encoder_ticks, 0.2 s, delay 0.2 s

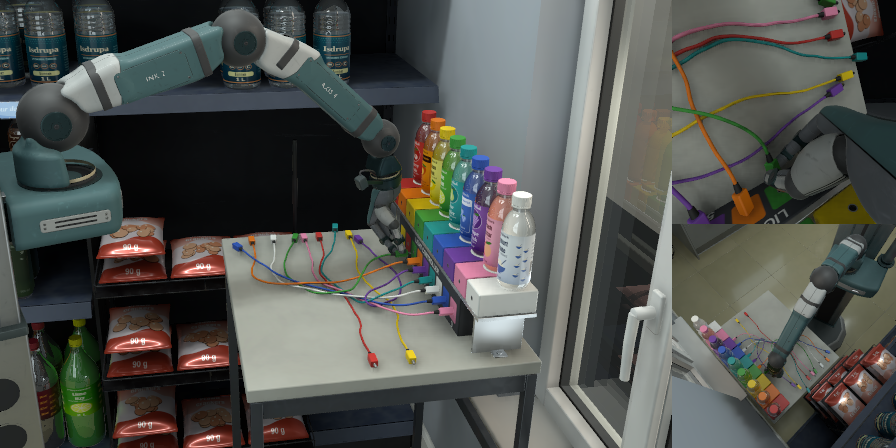R joints 6 64 68 37 -104, 696 -102 43, 22 -61 -76, 0 78 -63, 1, tips 17 36 124, 16 59 126, 7 45 63. Torso joints 733. Base. Camera -174 -1384 752, 45 80 -39, 87 -48 1
2115,2782,2823,2473,866,1,17,36,124,16,59,126,7,45,63,733,0,0,2048

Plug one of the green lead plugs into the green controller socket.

2116,2811,2762,2527,845,0,18,45,122,17,50,123,7,45,63,733,0,0,2048
